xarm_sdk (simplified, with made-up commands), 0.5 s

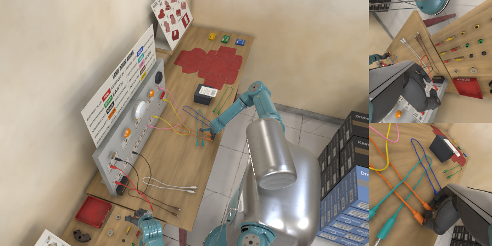R 340 -473 -2, -2 14 -99, 15 -98 -14, 1, tips 17 34 106, 18 57 107, 6 44 74. L 541 200 207, 92 -7 -38, 32 70 64, 12, tips 18 -28 106, 18 -66 107, 7 -44 74. Base. Camera 191 532 1329, 20 -61 -77, -95 -32 0
right.set_servo_cartesian([340.3, -473.1, -2.4, -172.0, -0.1, 8.7])
right.set_gripper_position(12)
right.move_thumb(16.8, 34.0, 106.4)
right.move_index(18.5, 57.1, 107.4)
right.move_middle(6.0, 43.5, 73.9)
left.set_servo_cartesian([540.9, 200.2, 207.3, 120.9, 41.6, 107.4])
left.set_gripper_position(106)
left.move_thumb(17.7, -27.7, 106.3)
left.move_index(17.8, -65.9, 107.3)
left.move_middle(6.5, -43.6, 74.0)
base.move(0.0, 0.0, 0.0)

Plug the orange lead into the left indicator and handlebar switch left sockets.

right.set_servo_cartesian([340.1, -472.5, -0.7, -171.9, 0.0, 8.8])
right.set_gripper_position(0)
right.move_thumb(18.3, 40.1, 103.2)
right.move_index(19.7, 51.3, 104.1)
right.move_middle(6.1, 43.6, 69.1)
left.set_servo_cartesian([541.0, 200.1, 207.2, 120.9, 41.6, 107.4])
left.set_gripper_position(108)
left.move_thumb(17.5, -27.5, 105.8)
left.move_index(17.9, -66.3, 107.3)
left.move_middle(6.5, -43.7, 74.1)
base.move(0.0, 0.1, 0.0)
